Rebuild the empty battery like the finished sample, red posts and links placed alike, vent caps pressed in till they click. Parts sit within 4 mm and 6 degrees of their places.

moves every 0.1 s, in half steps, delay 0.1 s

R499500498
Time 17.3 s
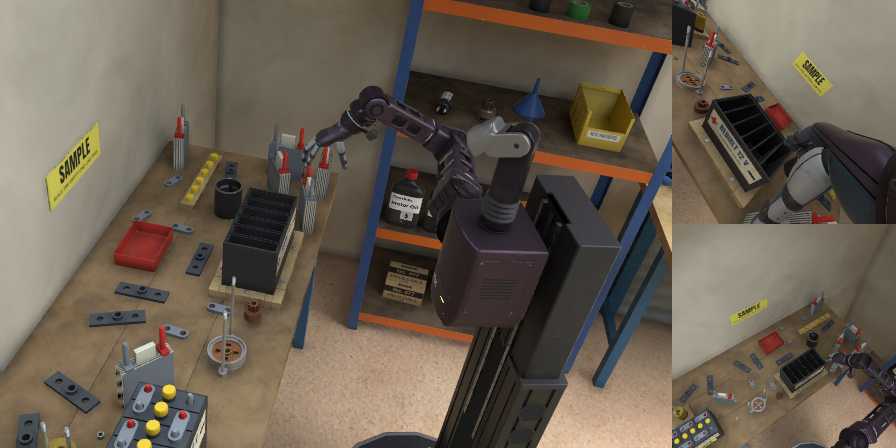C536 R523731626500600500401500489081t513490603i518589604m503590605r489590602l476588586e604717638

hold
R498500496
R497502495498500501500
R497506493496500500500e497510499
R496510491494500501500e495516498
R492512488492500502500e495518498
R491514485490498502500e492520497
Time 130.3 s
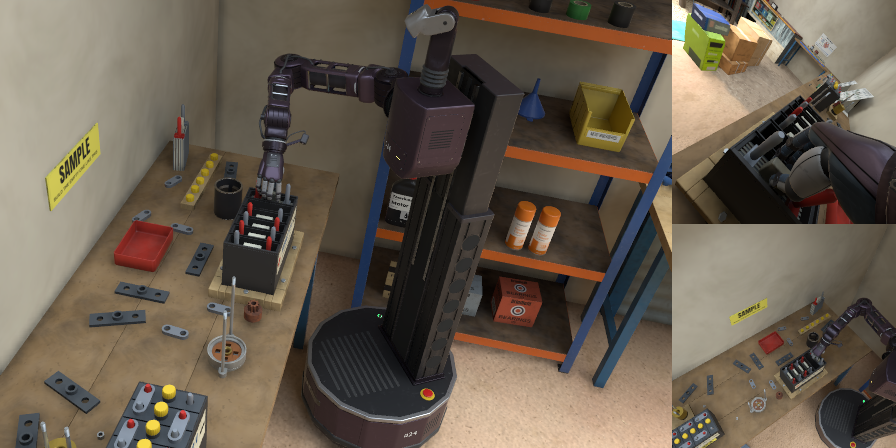C536 R492764633500600500499500400007t512529604i523549606m502547605r490546602l477544591e494716723

Rt500517493i496488495
Rt505513495i499490496m501494498r500498499
R502508499t505506498i499494498m501495498
Rt503495504i500501502m500496501r500497501
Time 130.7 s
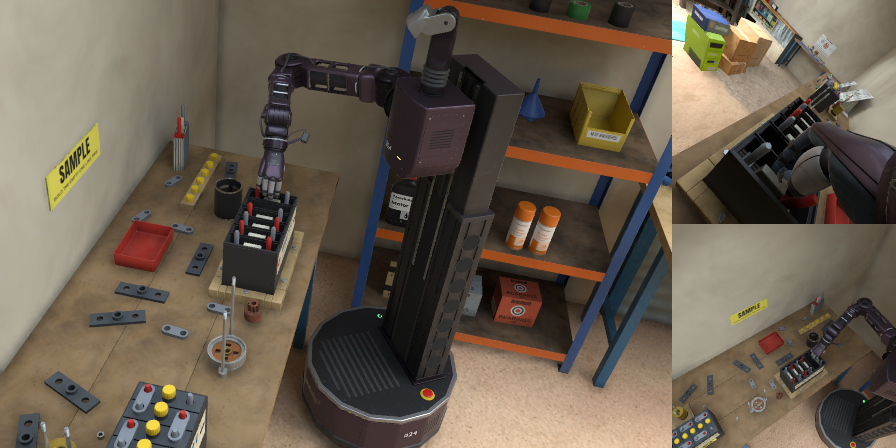C536 R493763633500600500499500400000t509540600i517542603m503546605r490545601l477544591e494715723

Ri500500502m500496501r500498501
Rt503498503
Rt503500500i500498499m500498499
Rt502504499i500496499m500498499
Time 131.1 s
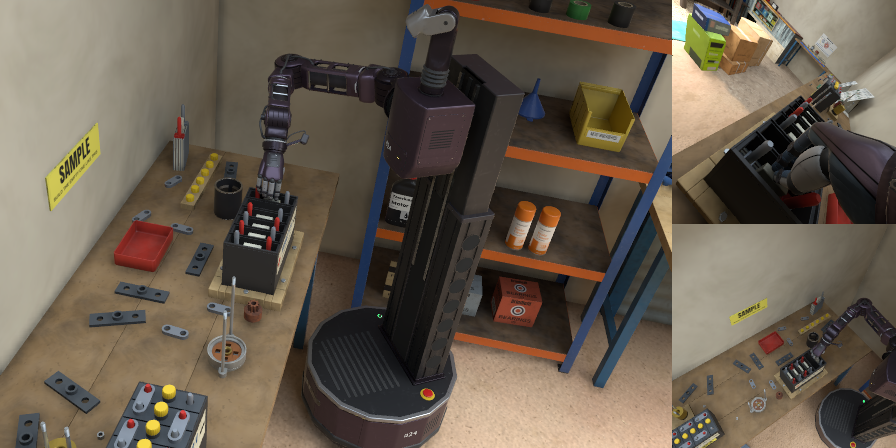C536 R493764633500600500499500400000t511535604i518543606m503543606r490542602l477544591e494716723

hold
R502498499m500498499
hold
R502490499t502502499i499499499m500499499r500501500l500501501
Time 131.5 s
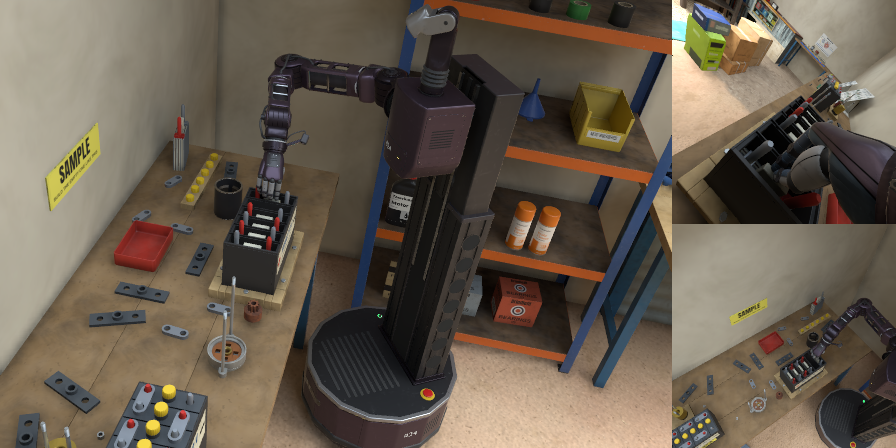C536 R493764633500600500499500400000t511536604i518542606m503543606r490542602l477544591e494716723

R502474499t502497500i500505500m500505499r500506500l499506501
R502458499t501491501i500506500m500510500r500507500l500509500
R504444498i500510500m500508500r500507500l500507500
R493446510500506500500t501489500i500512500m500510500r500510500l500507500
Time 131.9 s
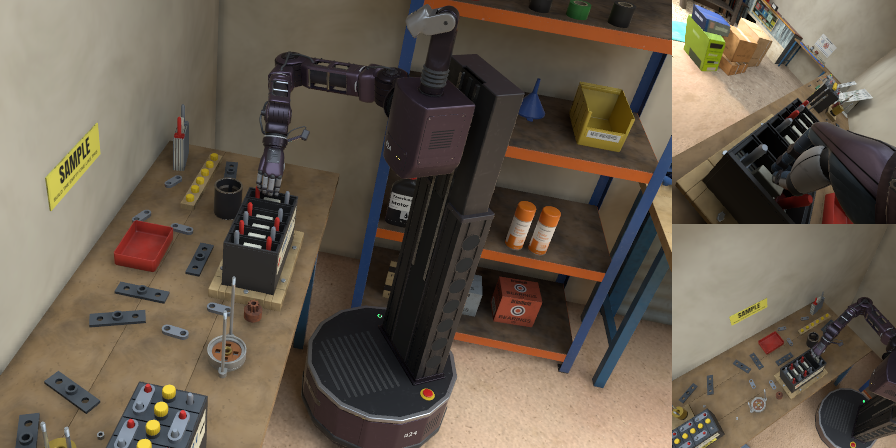C536 R493760634500600500499500400000t512533604i518544606m503546605r490547602l476549592e494714723

R476454529500516500500t500490500i500514500m500510500r500509500l500510500
R457468554500528500500r500509500l500508500
R441478572500536500500l501506500
R433484582500538500500r500503500
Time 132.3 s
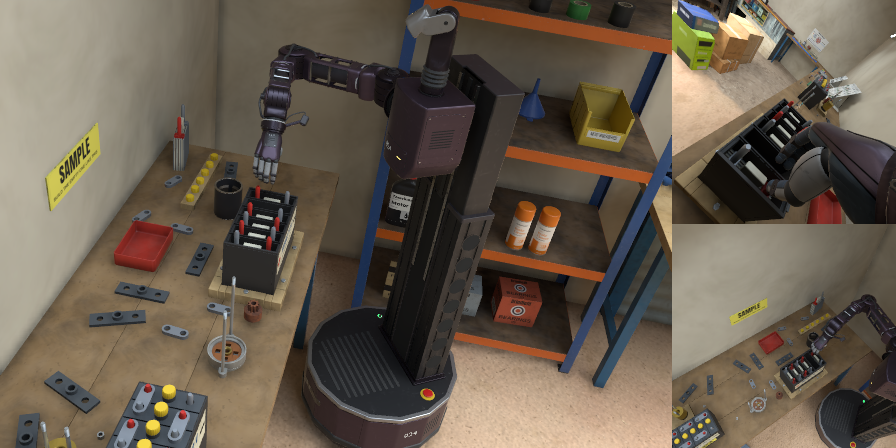C536 R488751639500600500490500401025t512521605i518558606m503558605r490557602l476559592e496710728

R430490586500540500500
R430494586500540500500
R427498585503540501500e536486547
R427500585503540501500e534490539
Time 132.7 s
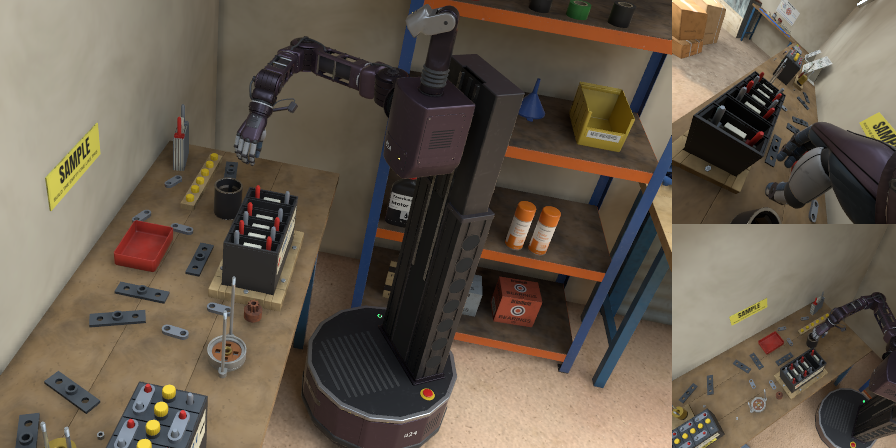C536 R474749655501600499464500407028t512519605i518560606m503560605r490560602l477561592e504708740

R429498584501540502500e532494536
R430500586500540500500
R430502586501540502500
R428504587501540502500
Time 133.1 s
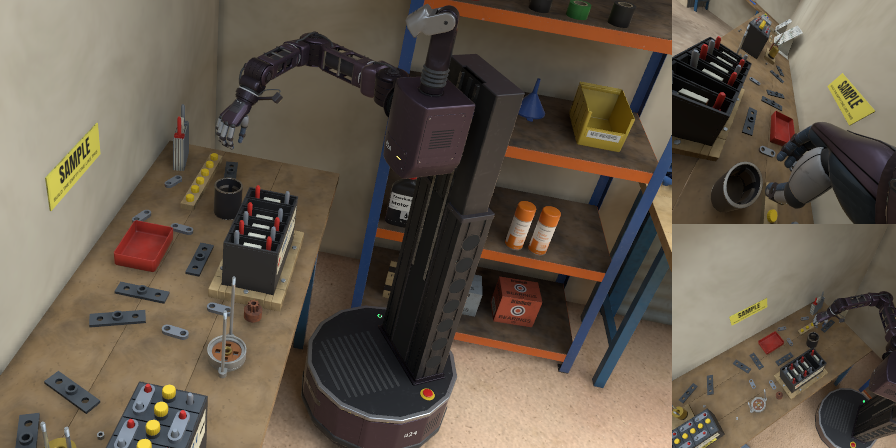C536 R458749674501600500438500422028t512519605i518560606m503560605r490560602l477561592e511707748

R428504587501542502500
R427502585500542500500
R428504587502540499500
R428504587503540501500
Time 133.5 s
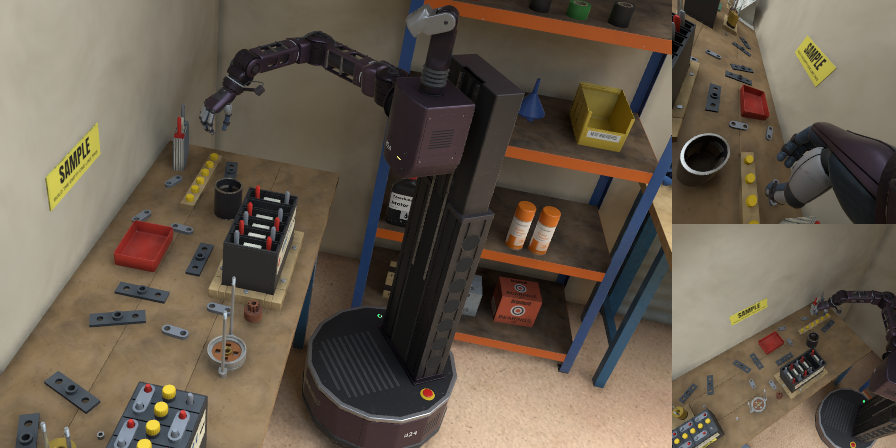C536 R446749689500600499421500439028t512519605i518560606m503560605r490560602l477561592e513707749

R428506587503540501500
R429506584501540502500
R429508584501540502500e481498483
R431508579501540502500
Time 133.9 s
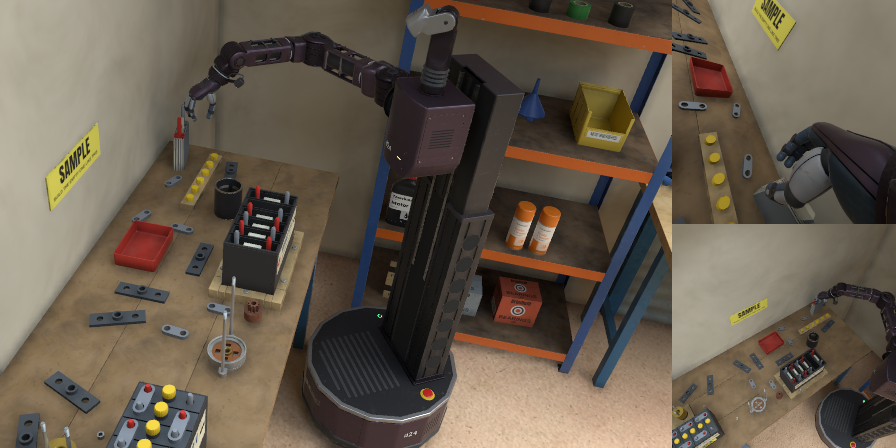C536 R431751707501600500407501463028t512519605i518560606m503560605r490560602l477561592e511708748

R436508572501536502500
R448510560501530502500
R460512547501524502500
R476512529503516501500
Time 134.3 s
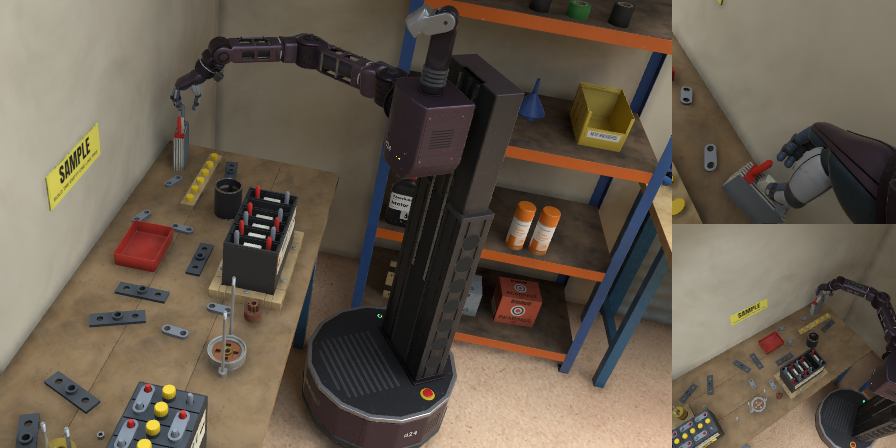C536 R419753722501600499401501486028t512519605i518560606m503560605r490560602l477561592e506708743

R489510510
R497508499
R501506497501500502500
hold
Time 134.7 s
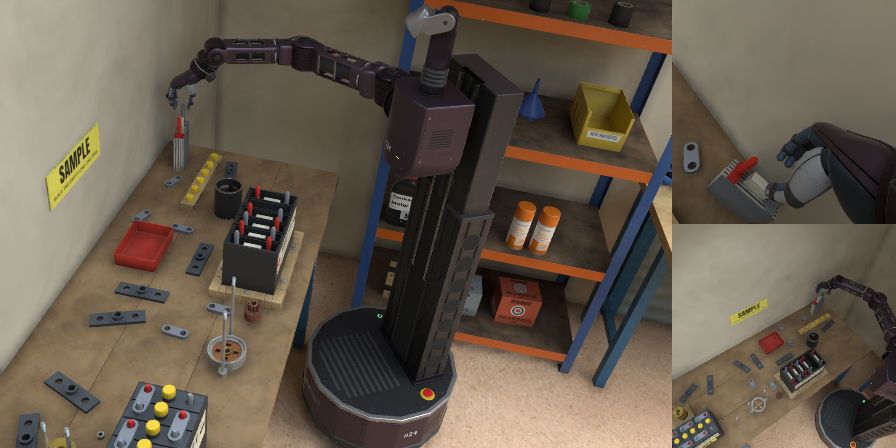C536 R415755726501600500400501493028t512519605i518560606m503560605r490560602l477561592e504709740

R504500498
hold
hold
R502500499
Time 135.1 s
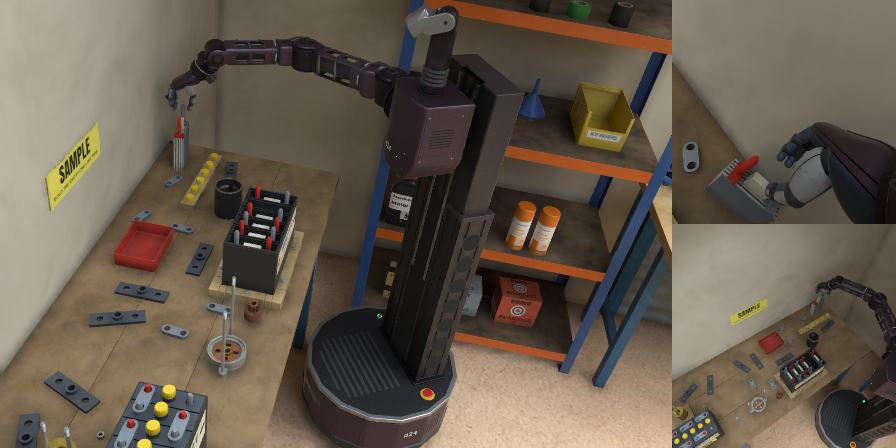C536 R415756726500600500400500493028t512519605i518560606m503560605r490560602l477561592e504709740

R501516502
R500534504
R498546505
R499550503
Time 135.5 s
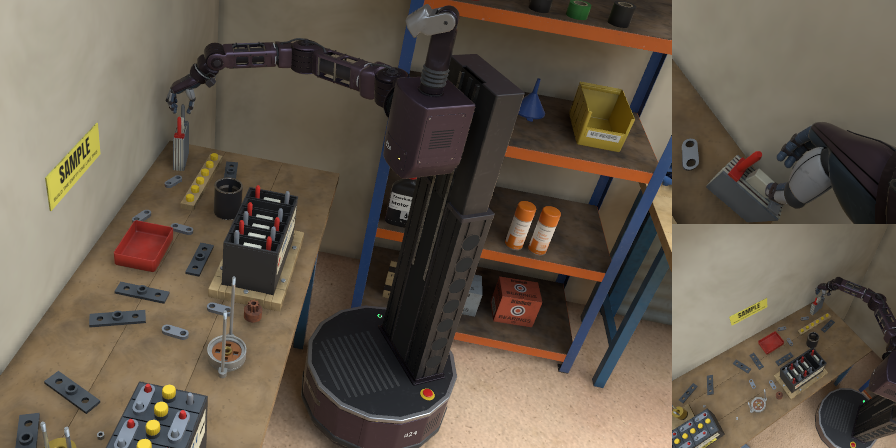C536 R415760726500600500400500493028t512519605i518560606m503560605r490560602l477561592e504710740

R500548500
R502544499
R502534499
R504524498
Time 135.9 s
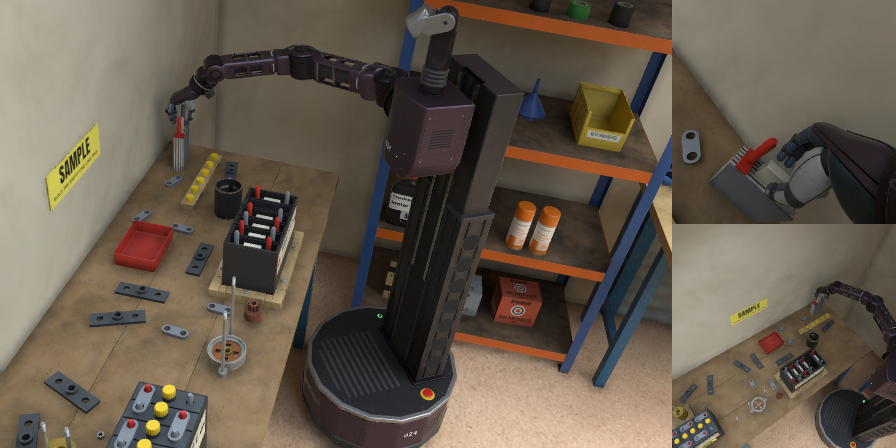C536 R414770727500600500400500493028t512519605i518560606m503560605r490560602l477561592e503714738

R504512498
hold
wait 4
R501498497
hold
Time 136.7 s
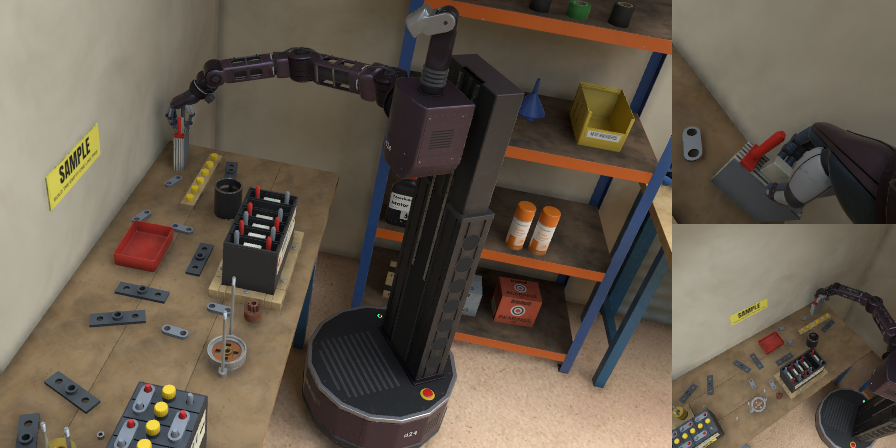C536 R415772727500600500400500493028t512519605i518560606m503560605r490560602l477561592e503716737

hold
hold
Rt500506500i500494500m501495500r500495500l500496500
hold
Rt500506500i500494500m500495500r500495500l500496500
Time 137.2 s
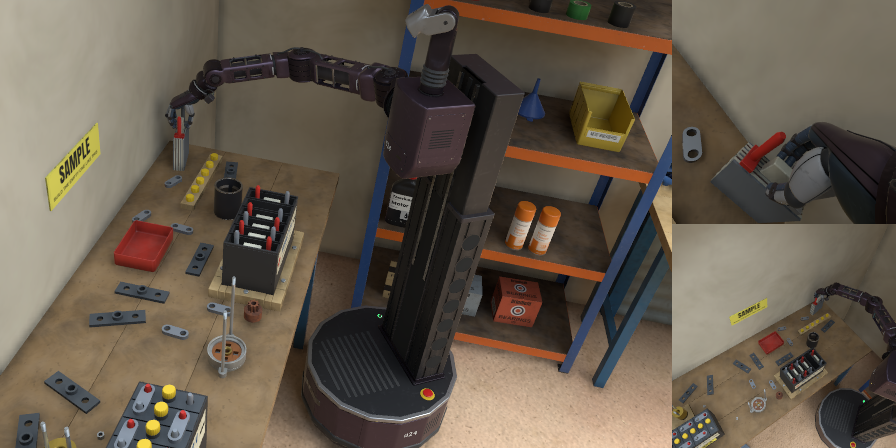C536 R414772727500600500400500493027t512520605i518559606m503559605r490559602l477561592e503716737

Rt500505500i500493500m500495500r500495500l500495500
Rt500505500i500494500m500495500r500495500l500495500
Rt500505500i500493500m500495500r500495500l500494500
Rt500505500i500498500m500495500r500495500l500494500
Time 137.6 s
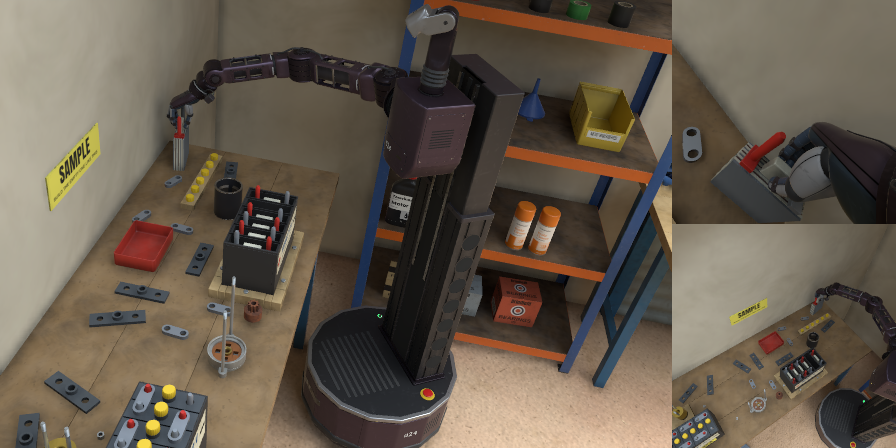C536 R414772727500600500400500493012t512527605i518551606m503553605r490552602l477554592e503716737

Rt500501500i500498499m500495500r500495500l500494500
Rt501509497i500492497m500498499r500494500l500493500
Rt503524490i499484494m500495497r500497499
Rt505537479i498478490m500492495r501494498
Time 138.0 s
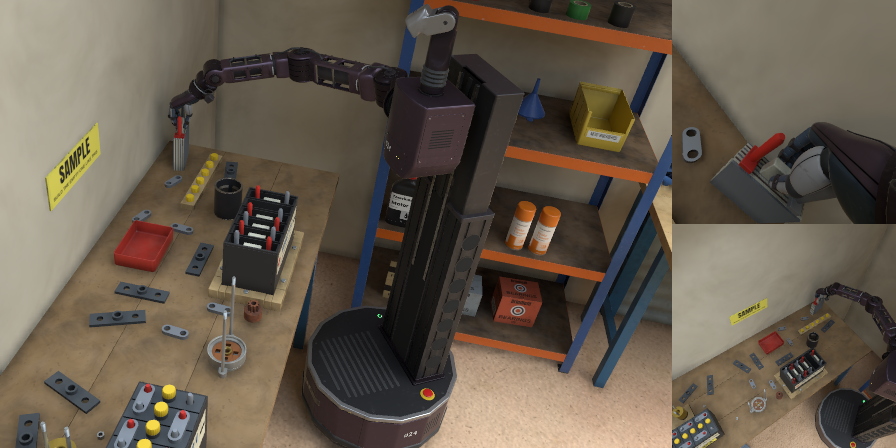C536 R414772727500600500400500493009t512528605i518549606m503549606r489548603l477547592e503716737

Rt506540476i498477489m501490495r501493497
Ri498476488m501490495
R504494498t506538477
R504490498r501492497
R504482498
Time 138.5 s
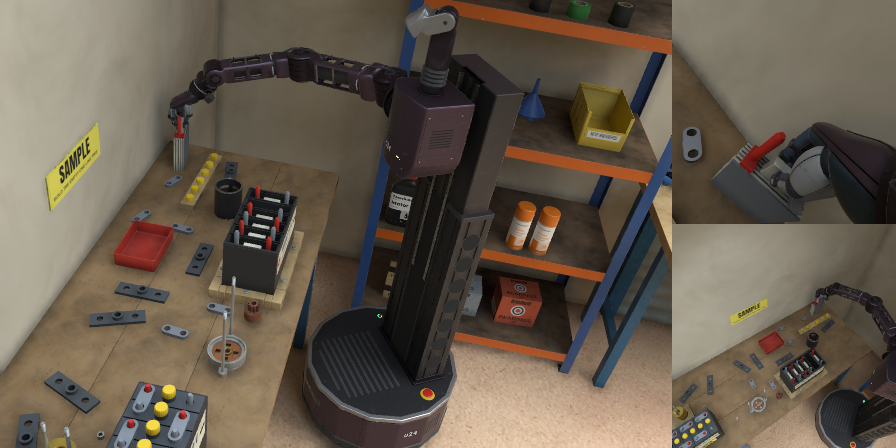C536 R414772727500600500400500493006t512530604i517549606m504549605r489548603l477544592e503716737

R505470496
R507450492499500503500
R511430486499496503500e509470515
R518408478501492502500t503537476i499474487e511464519
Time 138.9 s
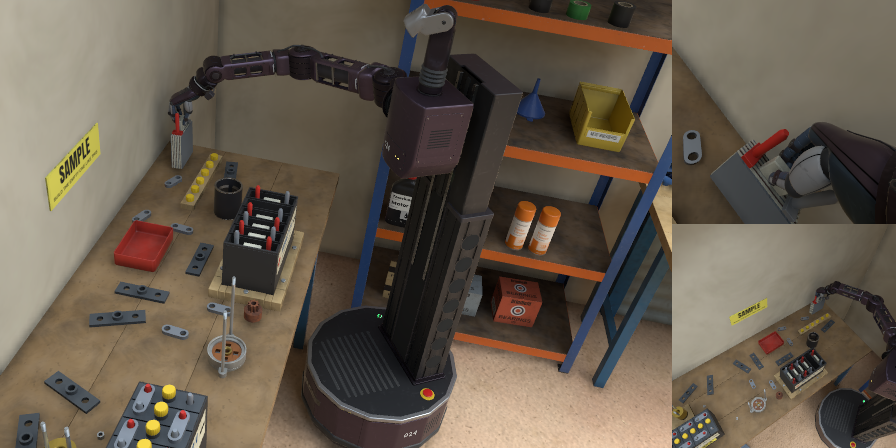C536 R415768726500600500400500493006t515531605i517550606m504548605r490545602l477544592e504715739

R525400468500488500500e511462519
R535400457500484500500e515466522
R543406445500478500500
R550410432500474500500
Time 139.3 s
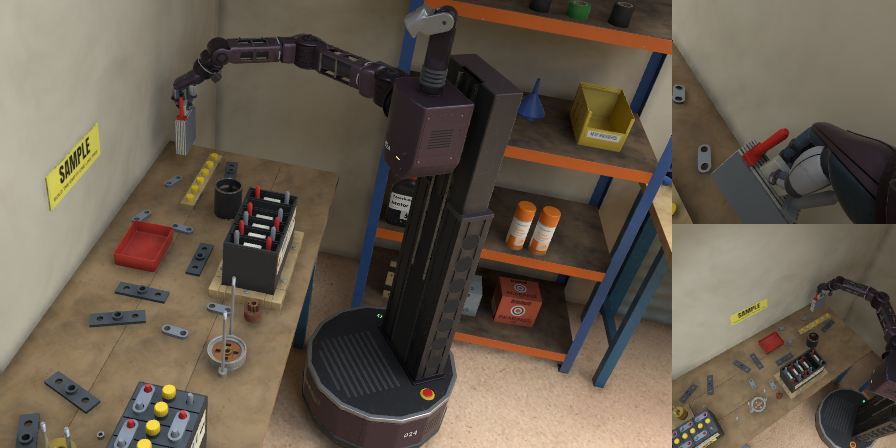C536 R420749718500600500402500482005t515531604i517550606m504548605r490545602l477544592e507707744

R556416425500470500500t502536477
R559426419500466500500
R564434415499464498500
R566442409499462498500
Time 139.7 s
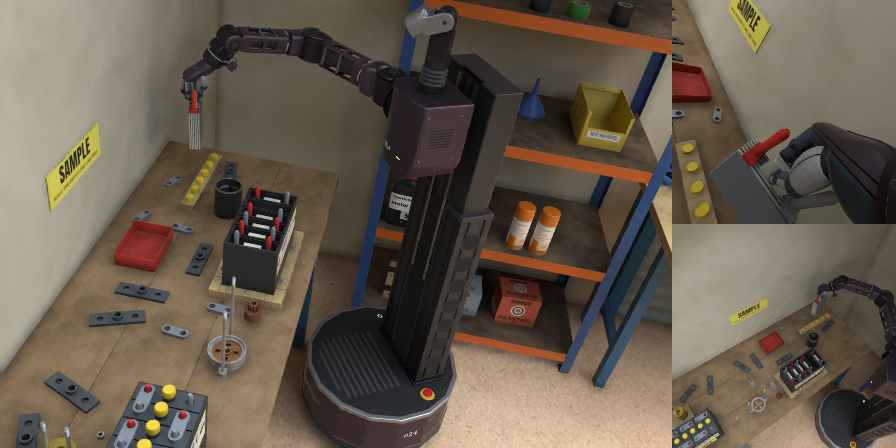C536 R429737706499600500407499464005t515531604i517550606m504548605r490545602l477544592e509704746

R567446407500462500500
R570450403500462500500t501536477e495488494
R570452403500460500500e490482487
R572458404499460498500
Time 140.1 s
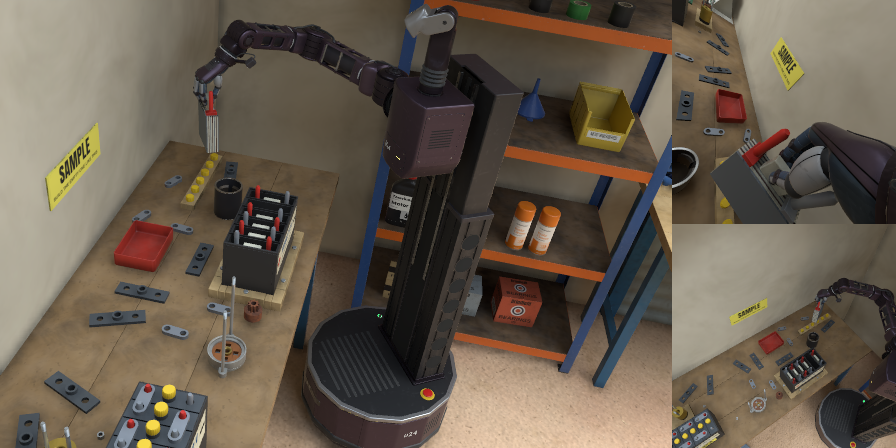C536 R442729689499600500418500443005t515531604i517550606m504548605r490545602l477544592e509702746

R571460402499460498500
R571462402499460498500
R570464403500460500500t500536478
R570468403500460500500
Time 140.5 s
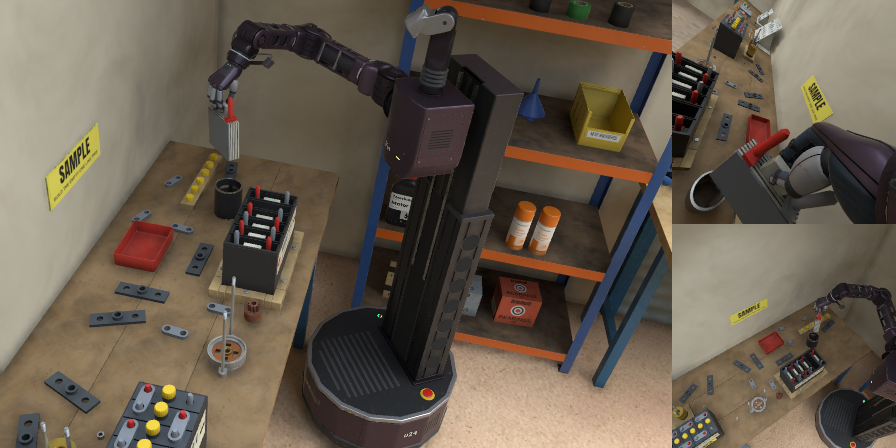C536 R454723671500600500436500423005t515531604i517550606m504548605r490545602l477544592e506700742

R571468402498460501500e472482458
R571470402497460499500e472480455
R574472403499460498500e472474449
R574476403500460500500e471474443
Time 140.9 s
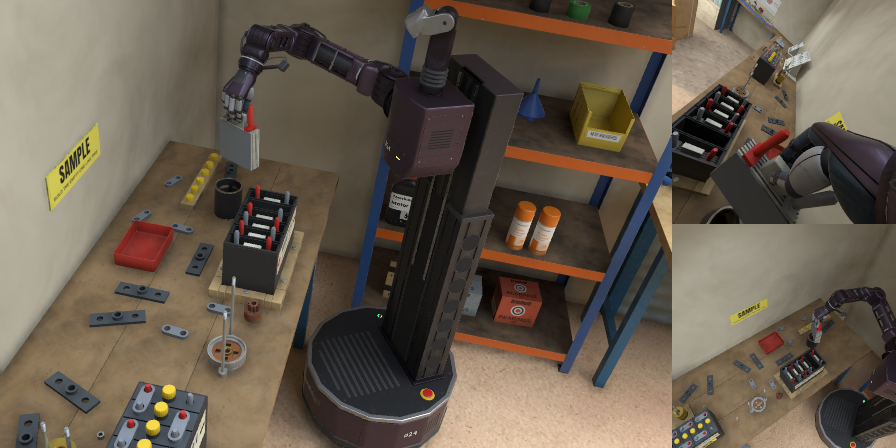C536 R468719652500600500459500409006t514531604i517550606m504548605r490545602l477544592e500697734

R570478405500462500500e472476440
R568488409500464500500e473482433
R562498416500466500500e476494439
R554512431500470500500t499536478i498473486r501494497e480500443
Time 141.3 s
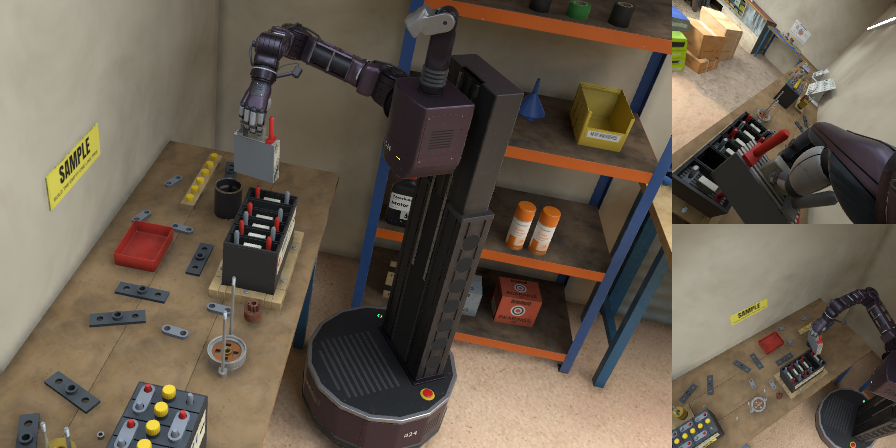C536 R481717634500600500483500401006t514531604i517550606m504548605r490545602l477544592e494692721

R543518446500476500500e485508458
R531526463500484500500e489514472
R520528477498490501500e493518486
R512524488i497474487m500491496e497512493
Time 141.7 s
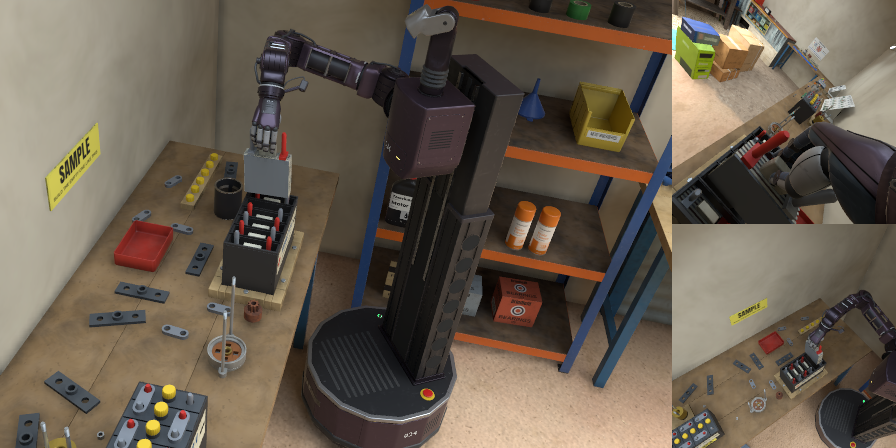C536 R488722624500600500498500400006t513531604i519549606m504548605r490546602l477544592e491694712

R506516495e499510503
R504506498e500502500
R504500500
hold
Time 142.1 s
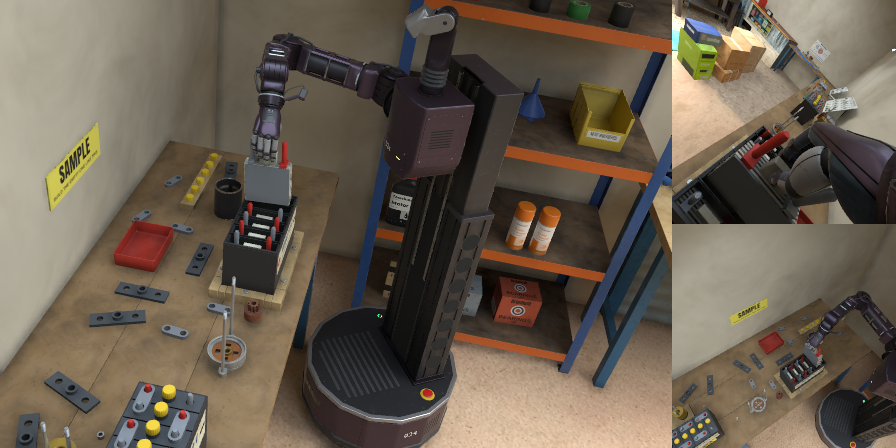C536 R488727623500600499499499400006t513531604i518549606m504548605r490547602l477544592e490696711

hold
hold
hold
hold
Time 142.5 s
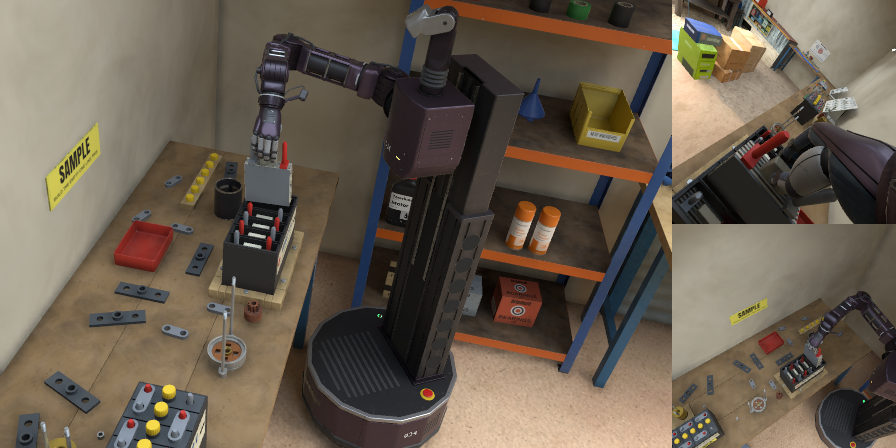C536 R488727623500600499499499400006t513531604i518549606m504548605r490547602l477544592e490696712

R504492500
hold
hold
hold
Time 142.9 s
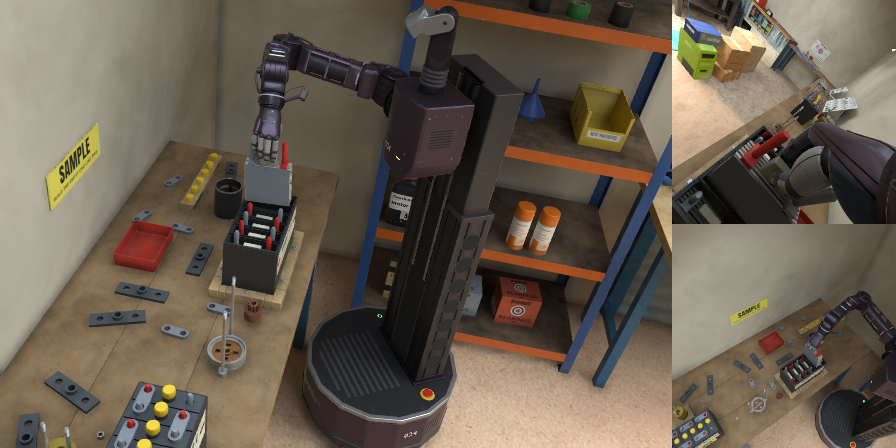C536 R488727623500600499499499400006t513531604i518549606m504548605r490547602l477544592e490696712

R509504496502502499500
R513514494502504499500
R511520495
R505516497
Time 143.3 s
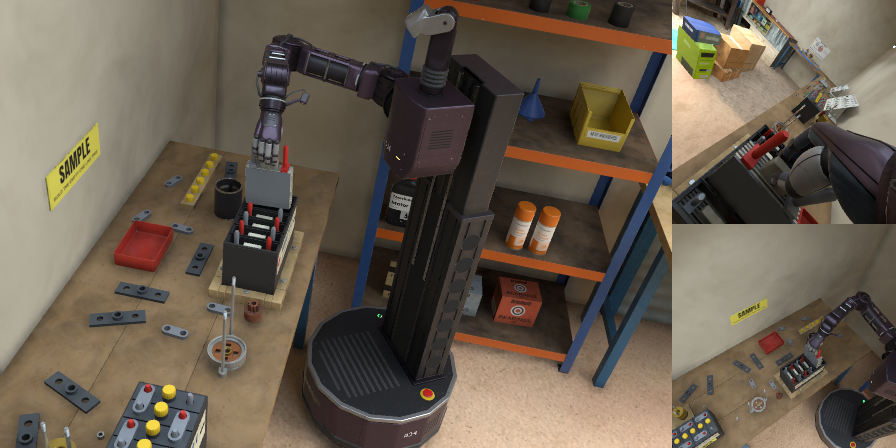C536 R489730623500600500498500400006t513531604i518549606m504548605r490547602l477544592e490697711

R500510500
R496502500
R491496500
R492494502
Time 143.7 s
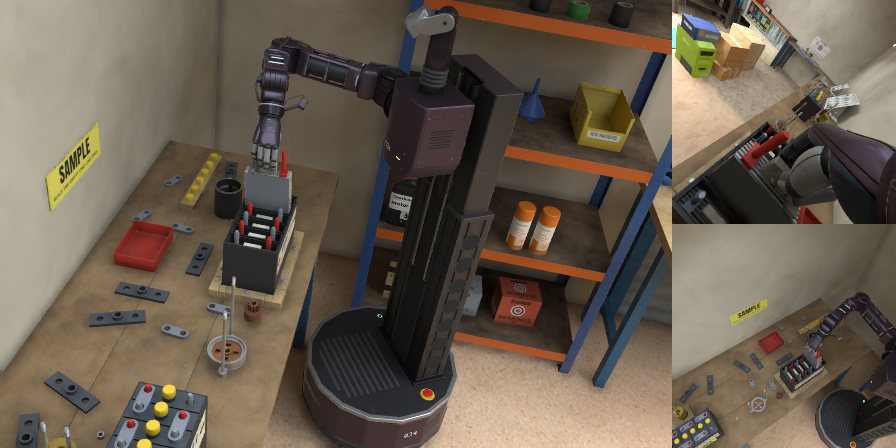C536 R488733623500600500498500400006t513531604i518549606m503548605r490547603l477544592e490699711

R496496500
R498498501
R502506499
R504512500
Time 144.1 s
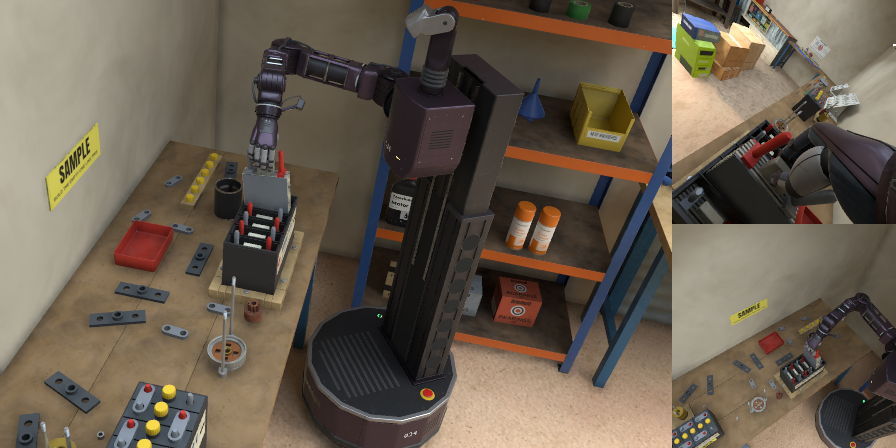C536 R487734623501600500498500400006t513531604i518549606m503548605r490547603l477544592e490700712

R506510499
hold
Rt499536479r501492496
hold
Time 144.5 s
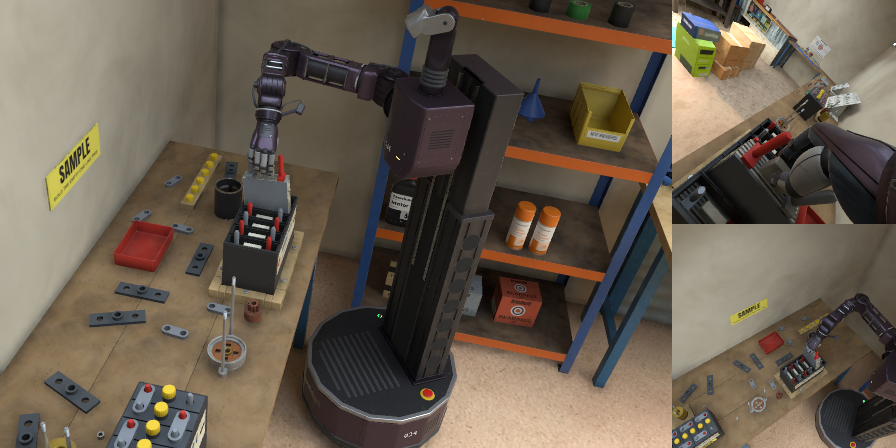C536 R487737623501600500498500400006t513531604i518549606m503549605r490547603l477544592e490701712

hold
R509500500
R516510501
R521528503
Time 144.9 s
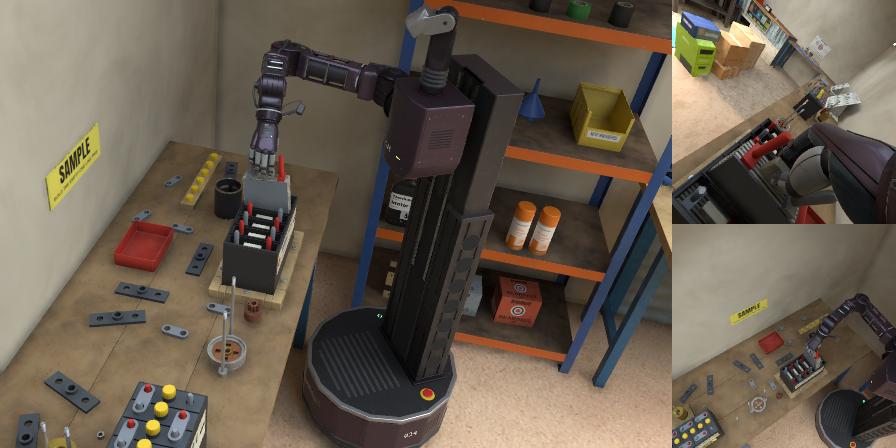C536 R488737623500600500498500400006t512530605i518549606m503548605r490546602l477544592e490701712

R521542503
R517560503
R512572501t501537478m500492496e502532504
R509578500e502534499
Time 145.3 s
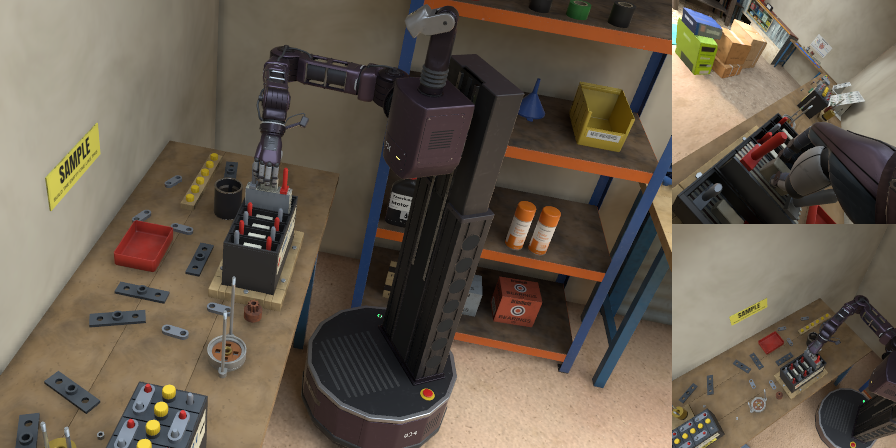C536 R490748624500600500497500400006t512530605i518549606m503548605r490546602l477544592e490706713

R506570499e503536501
R506556499e503532496
R506538499e503524501
R504516500e501508497
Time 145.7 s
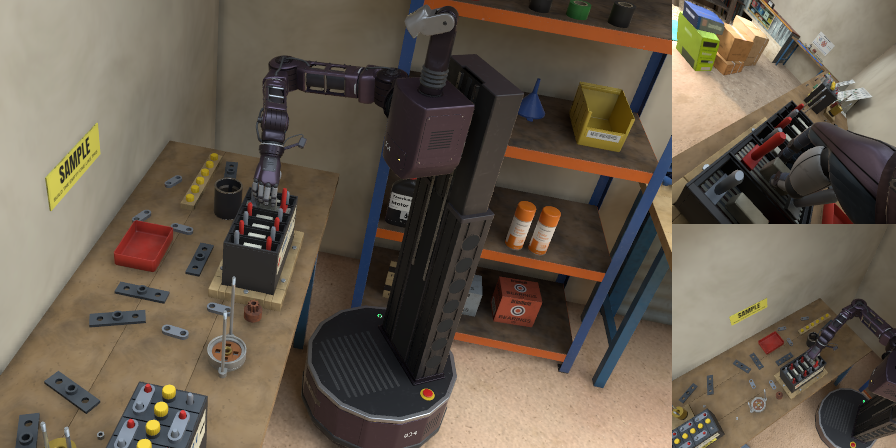C536 R491762624500600500497500400006t512530605i518549606m503548605r490546602l477544592e491713713

hold
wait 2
Rt500534481i498477489m501493497r501494497
Rt498529486i498480491m501495498r500495497
Rt497525488i498482492m501496498r500496498
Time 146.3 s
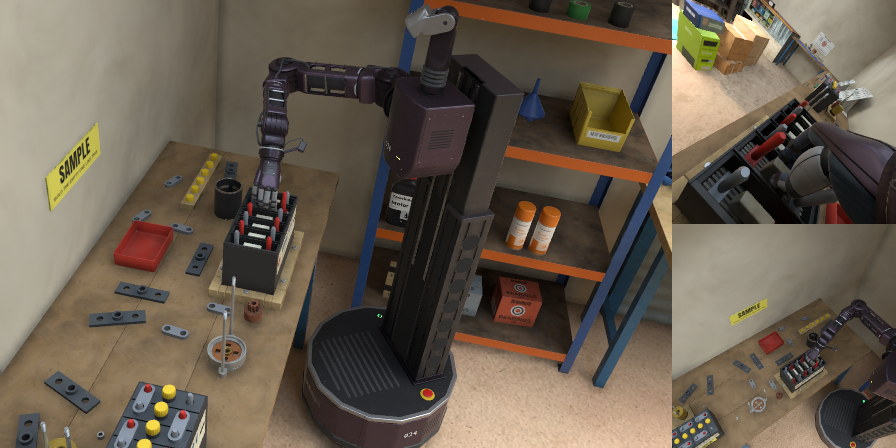C536 R491764624500600500498500400006t512530605i518549606m503548605r490546602l477544592e491715713

Rt496522490i499483493m501497498r500497498
Rt496520492i497485494
Rt498519492i493486494m500499499
R504494500t501518493r501498499
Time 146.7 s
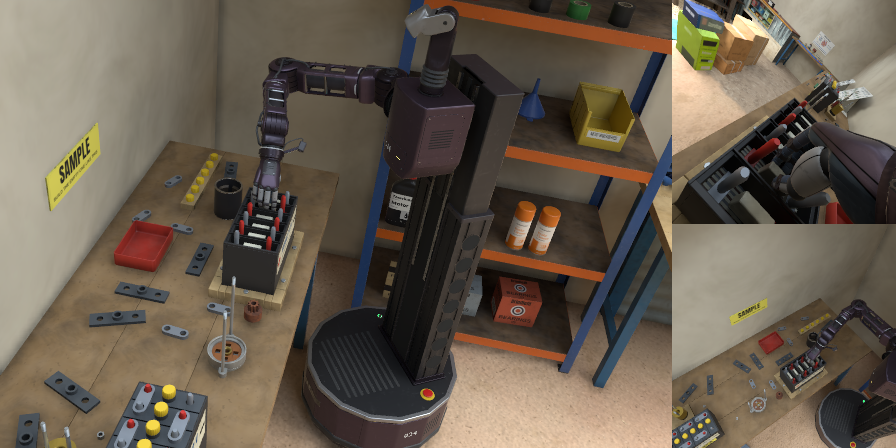C536 R491763624500600500497500400000t507535603i518545605m504547604r490545600l477544592e491715713

R504506500t507509497i499496499m500496499r500502501
R502508499t507506498i500499500
Rt505495504i501504503m500496500r499499502
Rt504495504m500495500
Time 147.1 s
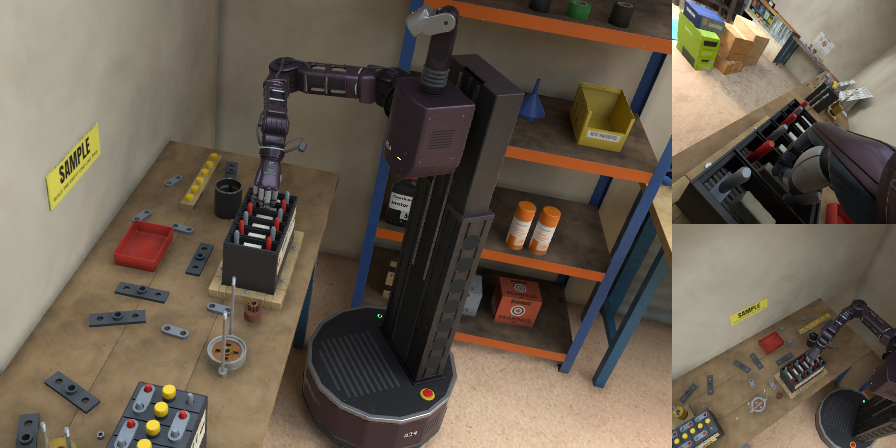C536 R491764624500600500498500400000t509541601i517538603m503548605r490545601l477544592e491715713

Rm500495500r500497501
Rt504497501m500498499r500498500
Rt504501500i500499500m500497498
Rt504502500
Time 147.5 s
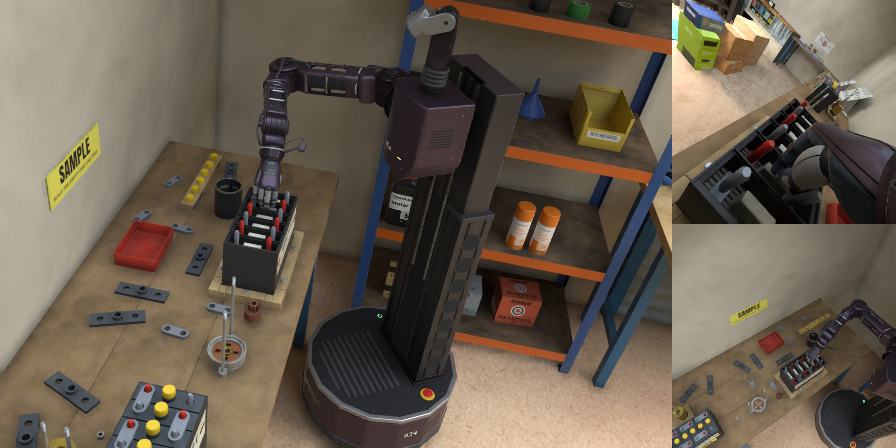C536 R491764624500600500498500400000t509538603i518539604m503546606r490542602l477544592e491715713

hold
hold
R502484499t503500500i500502501r500501500
R502470499t503494500i501507501m500501499r500505500l500505500
R502454499t503488501i501512502m500505500r500510500l500508500
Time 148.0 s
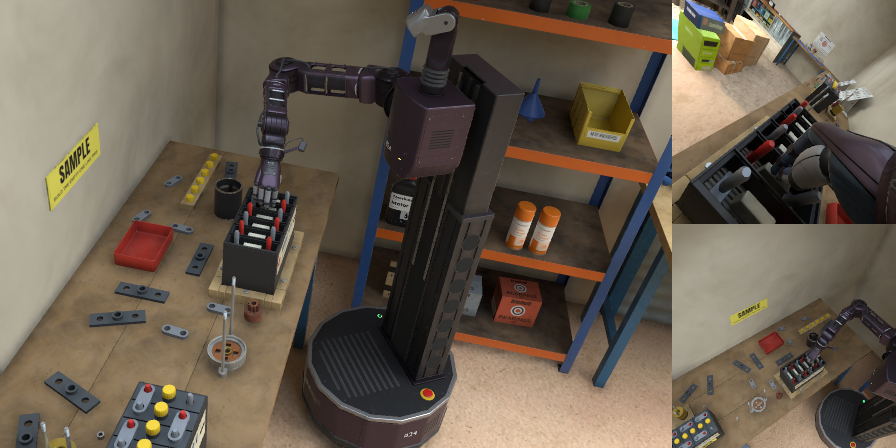C536 R491763624500600500498500400000t509539603i518539605m503546606r489542602l477544592e491715713

R504448498t503486501i501511500m500507499r500510500l500511500
R504450498i501512500r500508500l500507500
R504462498i500508499l500505500
R502478499i499505499
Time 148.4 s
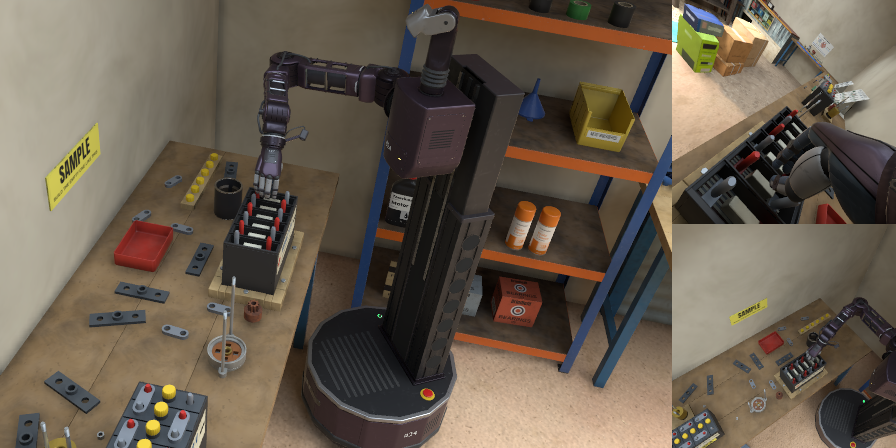C536 R491754624500600500498500400011t512527604i519549606m503552605r489553602l477554592e491710713

Ri499502500
Ri499500500
hold
hold
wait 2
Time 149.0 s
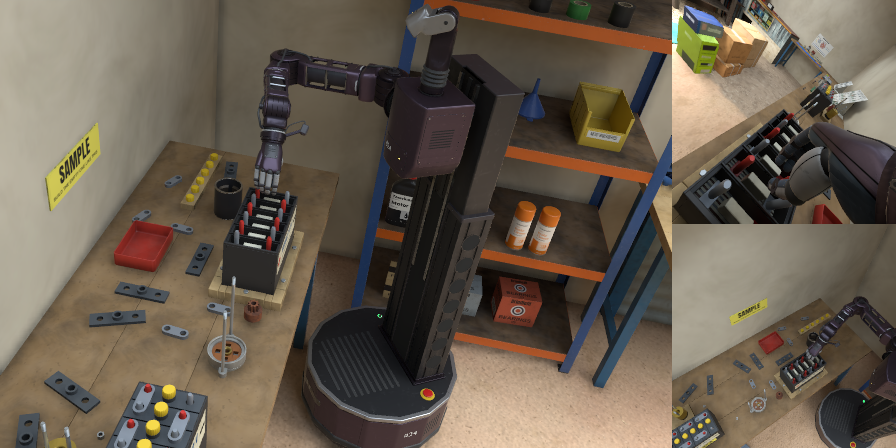C536 R491752624500600500498500400016t512525604i517554605m503554605r489554602l477556592e491709714

R501500497
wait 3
Rt500499501i500502501m500500501
Rt500492502i501511502m500506502r500496498l501499499
Rt500480502i501522502m501517503r501485487l503489495
Rt501470500i502530499m502528501r502477469l506477481
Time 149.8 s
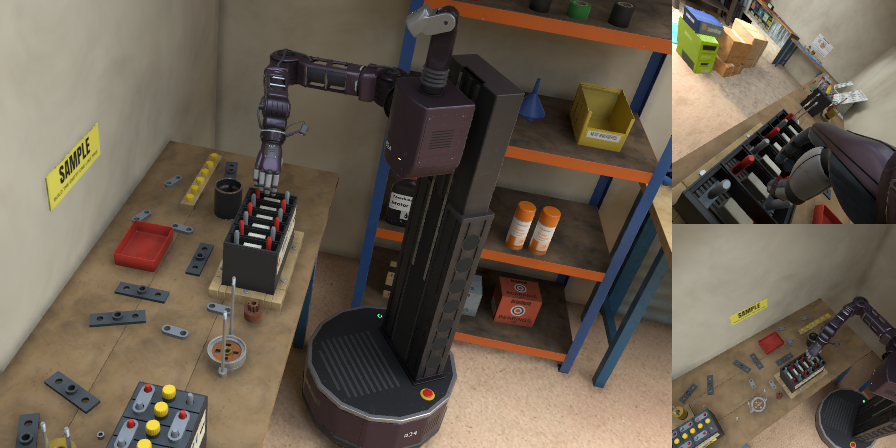C536 R491752624500600500498500400025t512521605i518560607m503557606r489552601l477555592e491709713

Rt501472497i502524497m502528499r502484460l505479469
Ri501515497m502521498l502488465
Rm501511498l500498478
Rr500502495l500501489
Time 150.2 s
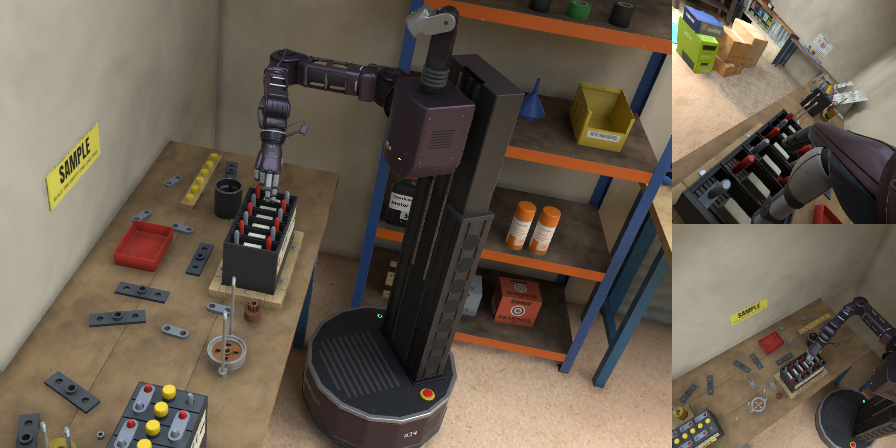C536 R491752624500600500498500400081t513491604i520587605m505587606r491533560l482532557e491709713

Rr500501497
Rr500500498
Rr500500498l500500499
Rl500500499
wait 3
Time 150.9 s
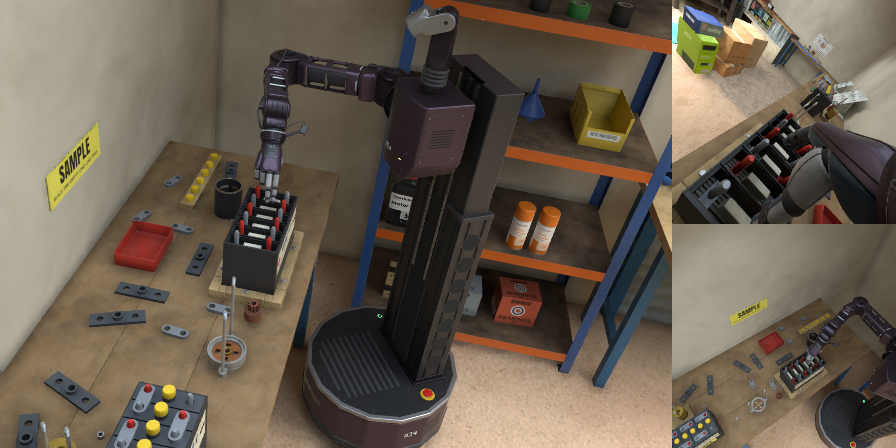C536 R491752624500600500498500400081t513490603i520589604m505590605r492534556l482533550e491709713

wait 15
R481490502500508500500t500514502i500489501m500491500
R457482507500518500500t500517502i500485501m500488500
R429478513500526500500t500516501i500486501m500489500
R417482517500530500500t500511500i500488500m500488500
R413484517500532500500t500511500i500488500m500488500
